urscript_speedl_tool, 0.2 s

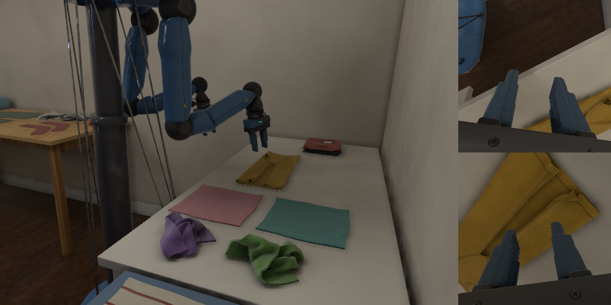R 131 336 1259, 19 98 10, -82 21 -54, 38. L -88 337 1515, 20 98 10, 81 -22 54, 38. Base. Camera 1287, 1 28 96, 100 -2 0

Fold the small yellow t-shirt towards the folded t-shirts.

speedl(in_tool([0.071, -0.021, 0.056, -0.20, -0.03, -0.57]), a=5) # right
rq_move(143) # right
speedl(in_tool([-0.199, 0.005, 0.058, 0.16, -0.08, -0.54]), a=5) # left
rq_move(145) # left
set_base([0.000, 0.000, 0.00])
